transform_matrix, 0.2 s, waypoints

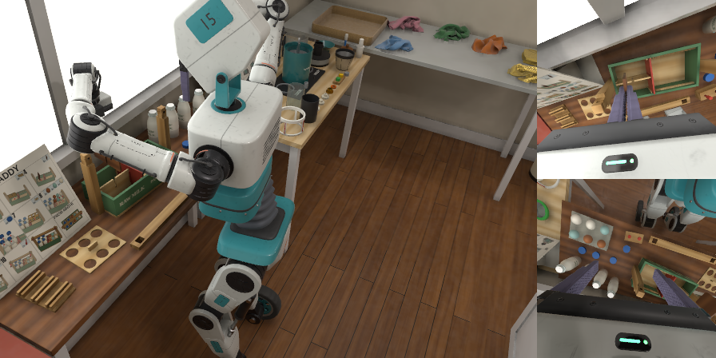R 310 -291 322, 0 0 -100, 0 100 0, 128. L 511 41 241, 1 0 -100, -34 -94 0, 5. Base. Camera -339 1110 1184, 18 -75 -64, -96 -29 6
right matrix: -1.000 0.000 0.004 0.310 0.000 1.000 -0.002 -0.291 -0.004 -0.002 -1.000 0.322; gripper: 0.128
left matrix: 0.940 -0.341 0.009 0.511 -0.341 -0.940 -0.003 0.041 0.009 0.000 -1.000 0.241; gripper: 0.005
base: 0.000 0.000 0.000

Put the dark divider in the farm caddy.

right matrix: -1.000 -0.001 0.000 0.311 -0.001 1.000 0.001 -0.290 0.000 0.001 -1.000 0.322
left matrix: 0.962 -0.274 0.012 0.517 -0.274 -0.962 -0.007 0.018 0.014 0.004 -1.000 0.172; gripper: 0.000
